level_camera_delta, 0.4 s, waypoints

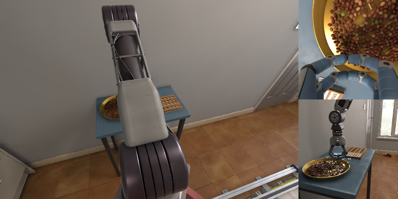R -141 666 695, 3 100 4, -67 -1 74, 0, tips 18 -9 131, 18 7 130, -18 6 131, -18 -6 131. Head -69 42. Camera 707, 0 66 75, 100 0 0

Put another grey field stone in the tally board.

R569497517500562500499t500502499i500498498m500495497r500504498
